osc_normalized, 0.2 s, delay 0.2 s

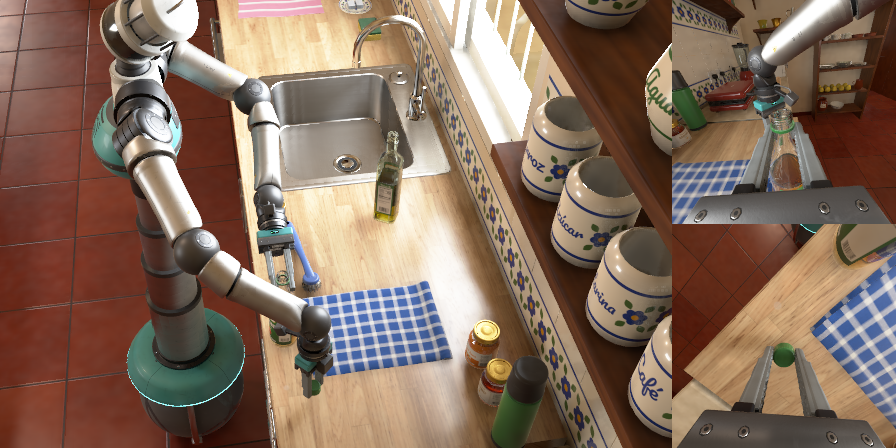R 320 -566 49, -1 0 -100, 74 68 -1, 30. L 279 -399 200, 2 -98 -21, -100 -2 0, 27. Camera 174 -1537 1599, 13 68 -72, 99 -17 2

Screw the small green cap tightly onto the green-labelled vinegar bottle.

[-0.039, 0.167, 0.297, -0.021, -0.041, 0.142, 1.00, 0.000, 0.000, 0.000, 0.000, 0.000, 0.000, 1.00]
